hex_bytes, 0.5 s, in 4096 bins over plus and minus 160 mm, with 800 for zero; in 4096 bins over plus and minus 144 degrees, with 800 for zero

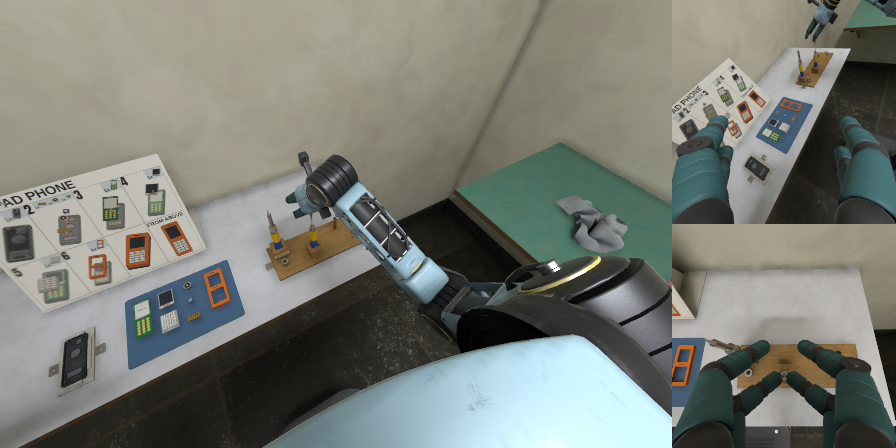R -69 489 443, -28 81 51, 88 1 48, 27, tips 19 -22 131, 19 22 131, -19 10 128, -19 -10 128. L -449 337 -12, 28 55 79, 83 27 -49, 112, tips 19 66 131, 19 -66 131, -19 -66 131, -19 66 131. Base. Head -28 52. Camera 703, 0 79 61, 100 0 0

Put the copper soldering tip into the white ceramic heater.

7DE7F982C800800800C0A800800800800800800800800800800800800800800800800800800000800800800800800800800800800800800800800800800800800
